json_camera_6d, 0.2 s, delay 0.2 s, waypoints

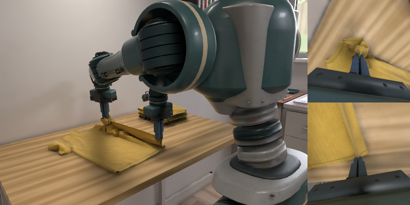R 19 124 890, 3 97 23, 68 -19 71, 2. L -217 59 1089, 5 95 31, 91 9 -41, 4. Base. Camera 1186, -2 -97 -23
{"right": {"position": [0.019, 0.124, 0.890], "rotation": [-0.732, -0.139, 0.667, 0.681, -0.188, 0.708], "gripper": 0.002}, "left": {"position": [-0.217, 0.059, 1.089], "rotation": [0.412, -0.302, 0.860, 0.910, 0.088, -0.406], "gripper": 0.004}, "base": [0.000, 0.000, 0.000]}

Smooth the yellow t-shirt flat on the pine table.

{"right": {"position": [0.008, 0.144, 0.880], "rotation": [-0.728, -0.138, 0.672, 0.685, -0.182, 0.705], "gripper": 0.004}, "left": {"position": [-0.234, 0.083, 1.078], "rotation": [0.409, -0.303, 0.860, 0.911, 0.088, -0.403], "gripper": 0.005}, "base": [0.000, 0.000, 0.000]}
